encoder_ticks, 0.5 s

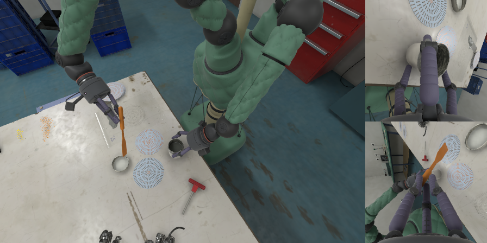R joints 106 21 8 98 54 81 76, 95 -634 978, 83 18 -53, -25 -73 -64, 16. L joints -57 73 22 66 64 29 -28, 236 -477 810, -32 -60 -73, -35 -65 68, 76. Torso joints 223. Camera 466 -599 1490, -42 26 -87, 51 86 1
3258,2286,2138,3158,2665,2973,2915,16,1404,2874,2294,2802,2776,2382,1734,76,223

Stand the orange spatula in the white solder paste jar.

3130,2250,2146,3243,2547,3002,3332,0,1405,2874,2297,2801,2780,2380,1728,73,223
